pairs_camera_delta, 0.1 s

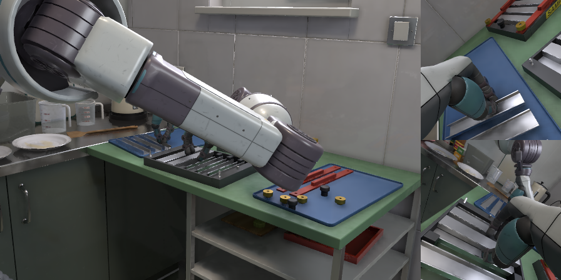R -50 42 1470, -25 88 41, -73 -44 51, 31, tips 22 33 153, 29 83 154, 5 84 154. L -179 -3 1663, -7 97 23, -77 9 -63, 0, tips 22 -48 153, 29 -64 155, 6 -67 154. Base. Camera 477, 2 -96 -27

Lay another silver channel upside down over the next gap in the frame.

R: position x=+0 y=-2 z=-1 grip=+2 thumb thumb_x=+0 thumb_y=-1 thumb_z=+0 middle middle_x=+0 middle_y=+0 middle_z=+0 | L: position x=+0 y=-2 z=-1 grip=+1 thumb thumb_x=+2 thumb_y=-17 thumb_z=-6 index index_x=-1 index_y=+12 index_z=-5 middle middle_x=+0 middle_y=+6 middle_z=-3 | base forward=+0 left=+0 turn_left=+0.0
